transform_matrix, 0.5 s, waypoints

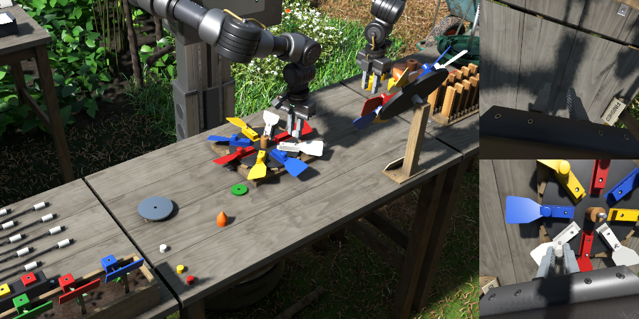R 402 69 103, 0 0 -100, -92 -38 0, 18. L 350 401 145, 0 0 -100, 99 15 0, 32. Base. Camera 1664 -814 1119, -71 38 -59, 48 88 0
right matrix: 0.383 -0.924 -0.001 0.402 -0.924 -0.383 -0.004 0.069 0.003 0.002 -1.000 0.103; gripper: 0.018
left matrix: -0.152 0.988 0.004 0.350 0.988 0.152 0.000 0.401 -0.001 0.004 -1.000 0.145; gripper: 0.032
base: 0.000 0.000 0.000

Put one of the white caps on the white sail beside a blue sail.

right matrix: 0.371 -0.929 0.003 0.402 -0.929 -0.371 0.004 0.074 -0.003 -0.004 -1.000 0.080; gripper: 0.000
left matrix: -0.152 0.988 0.004 0.350 0.988 0.152 0.000 0.401 0.000 0.004 -1.000 0.145
